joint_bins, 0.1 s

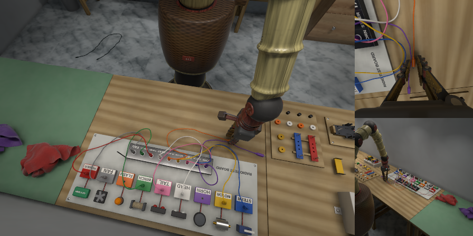R joints -24 42 21 90 0 27 -61, 577 242 37, -1 0 -100, -99 11 1, 20. Torso joints 285. Base. Camera 817 70 680, -41 -9 -91, -18 98 -1

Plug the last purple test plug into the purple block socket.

127 130 128 127 124 128 134 38 128 128 128 128
